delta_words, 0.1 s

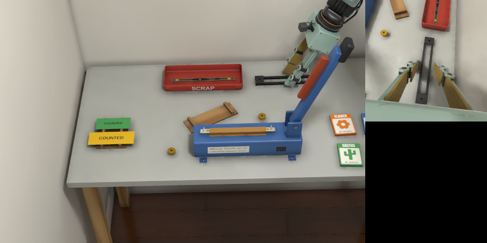R 304 1452 1603, -43 90 0, 0 0 100, 56. Base. Camera 1486, -4 72 69, 100 5 0

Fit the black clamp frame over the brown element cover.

R right 0 tipaway 0 close 21 B500500500
